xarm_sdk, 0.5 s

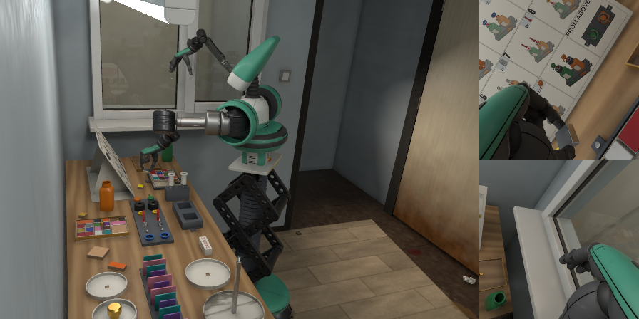R 499 -200 522, 0 0 -100, 100 -1 0, 96, tips 15 -12 123, 21 106 124, 4 106 125, -12 107 121, -28 104 102. L 507 129 77, 1 24 -97, -93 -36 -10, 14, tips 15 -26 124, 15 -64 126, 7 -45 62, -10 -42 56, -22 -41 51. Base. Camera -533 1856 933, 28 -89 -36, -94 -34 9
right.set_servo_cartesian([499.0, -200.4, 522.2, -179.9, 0.1, 89.5])
right.set_gripper_position(850)
right.move_thumb(15.0, -12.1, 123.0)
right.move_index(21.1, 105.7, 124.2)
right.move_middle(4.0, 106.3, 125.3)
right.move_ring(-12.5, 107.5, 121.4)
right.move_little(-28.3, 104.1, 102.4)
left.set_servo_cartesian([507.2, 128.9, 77.4, -174.2, 12.7, -67.2])
left.set_gripper_position(122)
left.move_thumb(15.4, -25.9, 123.9)
left.move_index(15.4, -64.1, 125.5)
left.move_middle(6.9, -45.2, 62.4)
left.move_ring(-10.5, -42.2, 56.1)
left.move_little(-21.9, -41.4, 51.1)
base.move(0.0, 0.0, 0.0)

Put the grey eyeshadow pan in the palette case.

right.set_servo_cartesian([499.2, -200.8, 522.1, -179.9, 0.0, 89.5])
right.move_thumb(14.9, -12.0, 123.1)
right.move_ring(-12.6, 107.8, 121.2)
right.move_little(-28.3, 104.2, 102.5)
left.set_servo_cartesian([466.8, 31.7, 67.2, -169.2, 10.6, -48.8])
left.set_gripper_position(0)
left.move_thumb(16.3, -36.6, 121.4)
left.move_index(17.2, -53.8, 122.9)
left.move_middle(6.9, -44.7, 62.6)
left.move_ring(-10.7, -42.4, 55.8)
left.move_little(-21.5, -41.4, 51.2)
